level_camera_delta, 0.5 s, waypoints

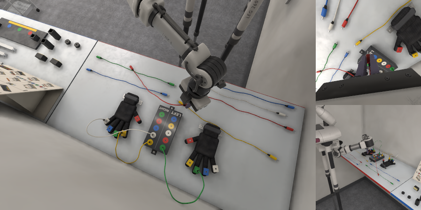R 76 557 172, -14 99 -7, 48 1 -88, 11. Base. Camera 1534, -7 95 29, 100 7 0

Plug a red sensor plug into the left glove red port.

R520490387471459536489
